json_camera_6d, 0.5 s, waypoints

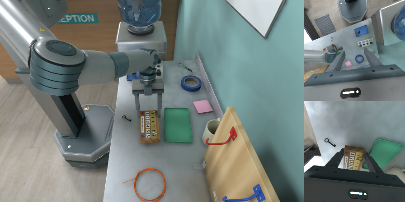R -13 62 778, 2 87 50, 100 -4 3, 80. L -54 -381 679, 2 69 72, 15 -72 68, 77. Camera 649, -1 -68 -73
{"right": {"position": [-0.013, 0.062, 0.778], "rotation": [-0.048, -0.499, 0.865, 0.999, -0.042, 0.032], "gripper": 0.080}, "left": {"position": [-0.054, -0.381, 0.679], "rotation": [-0.989, -0.095, 0.111, 0.146, -0.718, 0.681], "gripper": 0.077}}

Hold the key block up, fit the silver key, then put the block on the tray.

{"right": {"position": [-0.017, -0.017, 0.762], "rotation": [0.233, -0.475, 0.848, 0.970, 0.173, -0.170], "gripper": 0.069}, "left": {"position": [-0.082, -0.355, 0.661], "rotation": [-0.869, -0.285, 0.404, 0.489, -0.611, 0.622], "gripper": 0.022}}
